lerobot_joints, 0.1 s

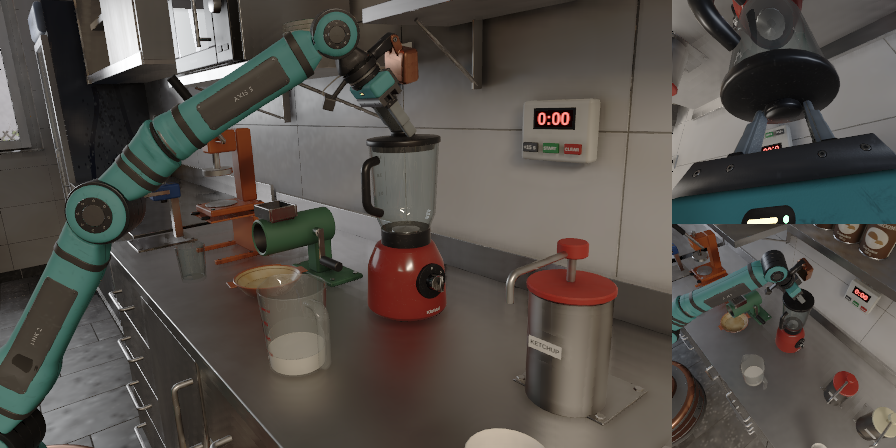R joints 33 28 34 10 83 -16, 849 -460 383, 57 -15 -81, 26 97 0, 51. Camera 185 -1214 451, 53 81 -25, 83 -56 -6
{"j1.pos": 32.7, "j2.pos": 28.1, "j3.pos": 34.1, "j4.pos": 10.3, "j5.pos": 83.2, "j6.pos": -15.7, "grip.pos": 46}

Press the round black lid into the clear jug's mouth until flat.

{"j1.pos": 32.7, "j2.pos": 28.9, "j3.pos": 32.5, "j4.pos": 10.0, "j5.pos": 84.6, "j6.pos": -15.5, "grip.pos": 82}
